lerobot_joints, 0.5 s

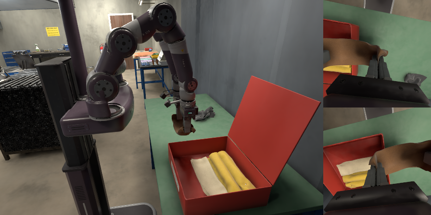R joints -14 31 21 111 2 17 12, 391 -105 191, -1 1 -100, 1 100 1, 7. L joints -26 30 27 103 -2 22 27, 385 36 191, -1 1 -100, 1 100 1, 7. Torso joints 885. Base. Camera 195 -830 631, 10 91 -40, 99 -13 -4
{"right_j1.pos": -13.9, "right_j2.pos": 31.5, "right_j3.pos": 20.6, "right_j4.pos": 111.2, "right_j5.pos": 2.2, "right_j6.pos": 17.0, "right_j7.pos": 12.3, "right_grip.pos": 7, "left_j1.pos": -25.7, "left_j2.pos": 29.9, "left_j3.pos": 26.5, "left_j4.pos": 102.5, "left_j5.pos": -1.6, "left_j6.pos": 21.6, "left_j7.pos": 26.5, "left_grip.pos": 7, "t1.pos": 885.3, "forward.pos": 0.0, "left.pos": 0.0, "turn_left.pos": 0.0}

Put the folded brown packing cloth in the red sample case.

{"right_j1.pos": 1.9, "right_j2.pos": 28.9, "right_j3.pos": 22.6, "right_j4.pos": 114.7, "right_j5.pos": 0.5, "right_j6.pos": 14.2, "right_j7.pos": -2.0, "right_grip.pos": 6, "left_j1.pos": -38.4, "left_j2.pos": 35.5, "left_j3.pos": 23.3, "left_j4.pos": 94.2, "left_j5.pos": 0.0, "left_j6.pos": 27.5, "left_j7.pos": 37.7, "left_grip.pos": 8, "t1.pos": 885.3, "forward.pos": 0.0, "left.pos": 0.1, "turn_left.pos": 0.0}
